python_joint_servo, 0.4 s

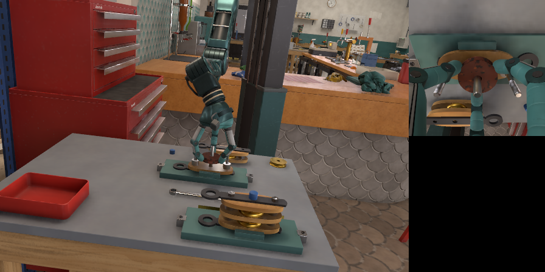R joints -63 28 69 36 -81 113, 244 461 917, 0 0 -100, 63 -78 0, 49, tips 0 -32 152, 29 17 152, -29 16 152. Torso joints 801. Base. Camera 544 1287 1277, -29 -90 -33, -96 28 10
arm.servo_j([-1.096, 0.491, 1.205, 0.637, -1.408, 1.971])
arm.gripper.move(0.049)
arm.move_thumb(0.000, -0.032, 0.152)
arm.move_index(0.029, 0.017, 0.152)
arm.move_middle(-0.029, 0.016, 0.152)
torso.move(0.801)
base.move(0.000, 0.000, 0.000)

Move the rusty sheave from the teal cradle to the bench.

arm.servo_j([-1.105, 0.497, 1.379, 0.626, -1.551, 2.081])
arm.gripper.move(0.034)
arm.move_thumb(0.000, -0.011, 0.144)
arm.move_index(0.003, 0.002, 0.139)
arm.move_middle(-0.003, 0.002, 0.140)
